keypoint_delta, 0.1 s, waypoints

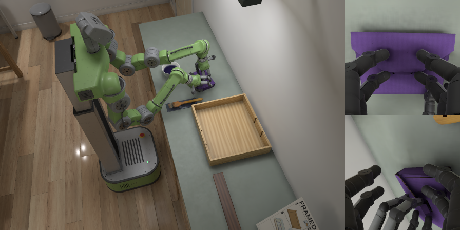R 121 1368 1239, 69 67 27, -71 69 14, 60, tips 18 -38 147, 18 38 147, -18 38 147, -18 -38 147. L 112 1379 1335, 6 100 2, 40 0 -91, 38, tips 19 27 146, 18 -27 146, -18 -27 147, -18 27 147. Base. Camera 1429, -5 80 59, 100 7 0

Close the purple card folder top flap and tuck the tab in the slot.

R501506500503497499497504499t500500500i500501499m500507501r500500500 L503503501496500494493500502t500500501i500500501m500500500r500500500 B500500500
